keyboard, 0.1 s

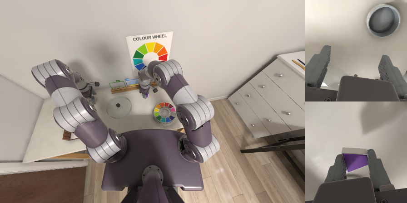R -52 683 451, -1 100 1, 42 -1 91, 38. L -457 676 414, 1 100 0, -20 1 98, 82. Base. Head 0 60. Camera 1560, 0 87 49, 100 0 0

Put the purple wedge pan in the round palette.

R> d20 s14 q9 x6 L> a16 f6 w7 q1
